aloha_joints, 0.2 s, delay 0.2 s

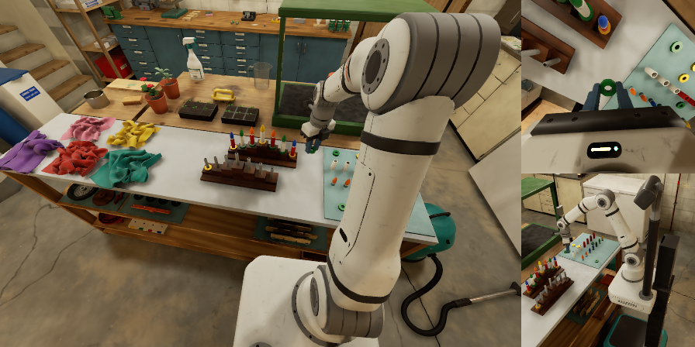R joints -3 22 107 0 51 -31, 558 23 180, 0 0 -100, 55 -83 0, 29. Torso joints 562. Base. Camera -1 159 707, 62 7 -79, 11 -99 0
[-0.047, 0.390, 1.865, -0.001, 0.886, -0.540, 0.26, 0.562, 0.000, 0.000, 0.000]

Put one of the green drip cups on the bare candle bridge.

[-0.258, 0.382, 1.823, 0.000, 0.936, -0.467, 0.00, 0.562, 0.000, 0.000, 0.000]
